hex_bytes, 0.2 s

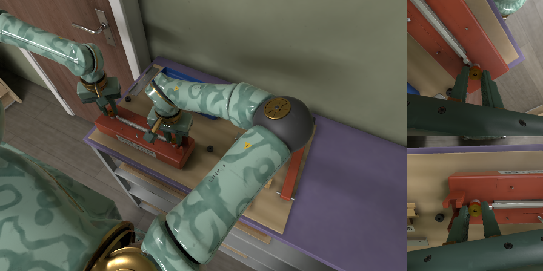R -82 638 383, 1 100 -1, -97 1 26, 21. L -296 637 492, 0 100 0, -97 0 -23, 21. Base. Camera 739, 1 85 53, 100 -1 0

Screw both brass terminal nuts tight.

7FE7FA8017FB801BCCFFF7FD7FD8027FB802BCFFFF800800800
